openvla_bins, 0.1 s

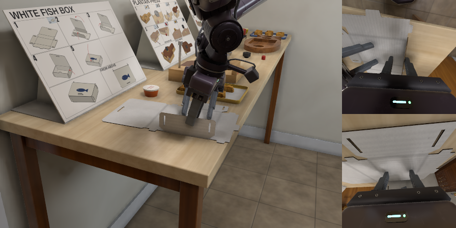R 69 -5 825, -22 94 -26, 95 15 -28, 57. L 53 5 729, -24 81 53, -35 44 -83, 32. Base. Camera 342, 2 -92 -40

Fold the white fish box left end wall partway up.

128 128 128 128 128 128 134 128 123 122 128 136 132 91 128 128 128
